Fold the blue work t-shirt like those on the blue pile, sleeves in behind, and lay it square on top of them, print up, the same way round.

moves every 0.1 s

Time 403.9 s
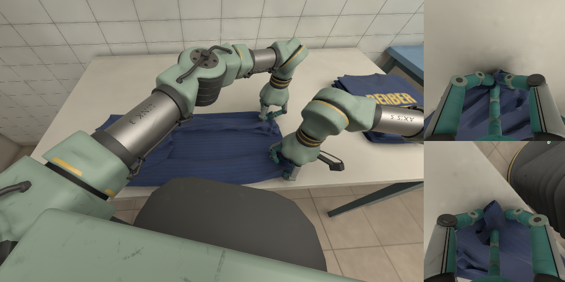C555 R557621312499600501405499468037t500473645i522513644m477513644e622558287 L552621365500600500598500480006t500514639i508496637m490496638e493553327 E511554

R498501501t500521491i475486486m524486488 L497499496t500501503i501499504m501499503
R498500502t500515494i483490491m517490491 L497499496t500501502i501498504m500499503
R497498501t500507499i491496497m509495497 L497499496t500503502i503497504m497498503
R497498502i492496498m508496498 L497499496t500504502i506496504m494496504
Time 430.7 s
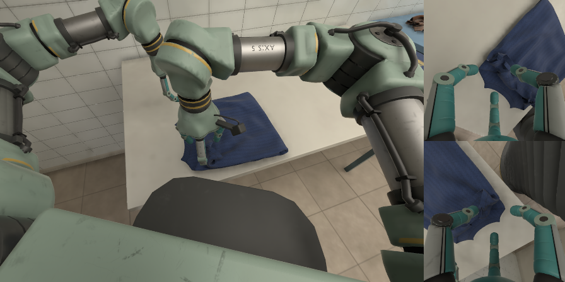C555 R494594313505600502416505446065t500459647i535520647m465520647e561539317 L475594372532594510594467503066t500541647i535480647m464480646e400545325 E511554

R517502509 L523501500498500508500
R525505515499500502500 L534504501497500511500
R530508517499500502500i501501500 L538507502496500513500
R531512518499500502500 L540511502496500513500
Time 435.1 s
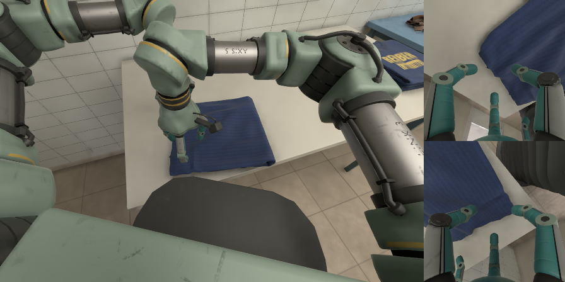C555 R482596316500600500416500446070t500457647i537521647m463521647e552542317 L469596363500600500600500505070t500543647i537479646m463479646e408534328 E511554

L500498499
hold
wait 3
L502499498
hold
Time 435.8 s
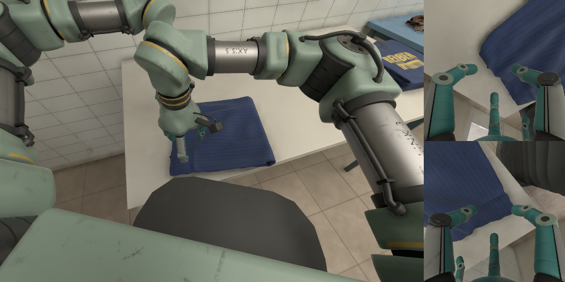C555 R482596316500600500416500446070t500457647i537521647m463521647e552542317 L469596363501600500600499505070t500543647i537479646m463479646e408534328 E511554

hold
hold
R506498499i501501500m499501500 L507498501t500501500i501499500m499499500
R512498500500501500500 L514498503500501500500
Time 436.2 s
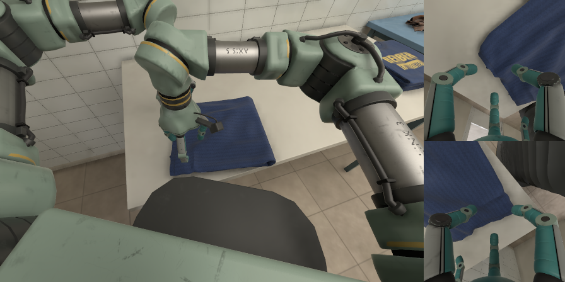C555 R483596317500600500416500446071t500457647i537522647m463521647e553542317 L470596364501600500600499505070t500543647i537478646m462478646e409534328 E511554

R520498501 L522498504
R524498502500502500500e521505500 L526498505500502501500
R528498502500502500500 L530498506500502501500
R530499502500503500500 L532499507500503500500
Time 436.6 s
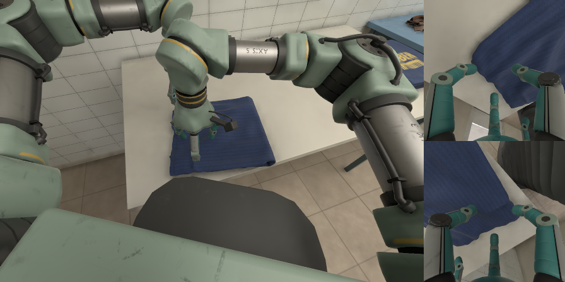C555 R491596318500600500415500448071t500457647i538522647m462522647e560543317 L479596366500600499600500503071t500543647i538478646m462478646e416533331 E511554

R532500503500503500500 L535500508501503500500
R534500503500503500500 L537500509501503500500
R536501503500503500500 L540501509501503500500
R538502503500503500500 L541502510500503500500
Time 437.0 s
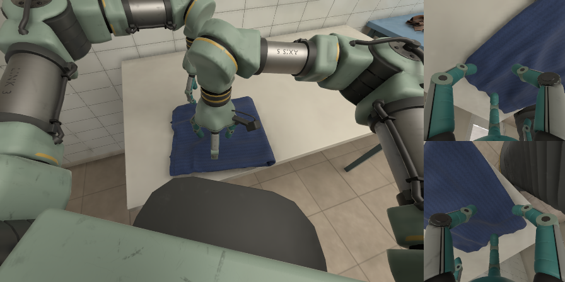C555 R503596319500600500413500451071t500457647i538522647m462522647e571544316 L492596370500600500600500499071t500543647i538478646m462478646e429534335 E511554

R539504504500503499500 L542503510500503500500
R539505504500503499500 L542505510500503500500
R539506504500503499500 L542506510501503499500
R538507503500503500500 L542507510501503499500
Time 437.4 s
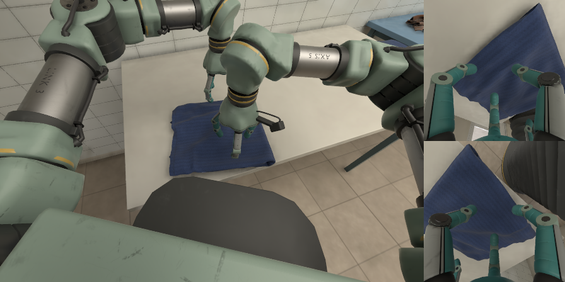C555 R515598321500600500411500454071t500457647i538522647m462522647e584545312 L505598373500600499600500496071t500543647i538478646m462478646e445535337 E511554

R537507503500503500500 L541507509501503500500
R536508503500503500500 L540508509501503500500
R534508503500503500500 L537508508501503500500
R531509503 L534508508
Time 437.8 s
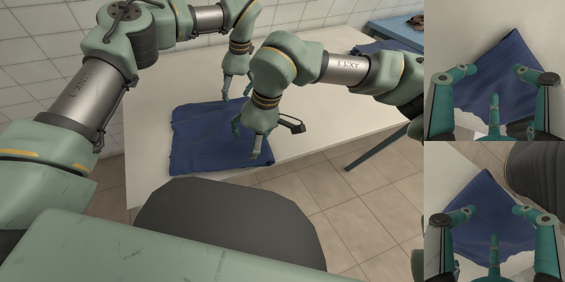C555 R530602322500600500409500458071t500457647i538522647m462522647e596547307 L521602378500600500600500491071t500543647i538478646m462478646e461538337 E511554

R528508502500502500500 L530508507500502500500
R525508502500502500500 L527508506500502500500
R521506502500502500500 L523507505501502499500
R517505501500502499500 L519506504501502499500
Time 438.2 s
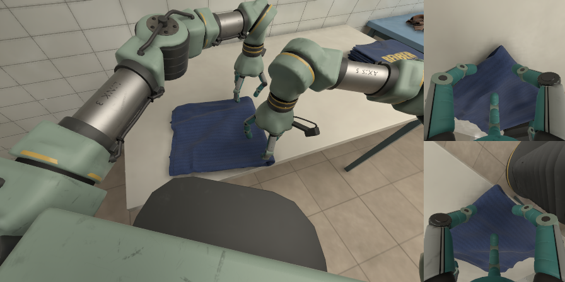C555 R538605324499600500408499460071t500457647i538522647m462522647e604549302 L531605380500600499599500489071t500543647i538478646m462478646e476542334 E511554

R510503501 L511503502
R504501500
hold
hold
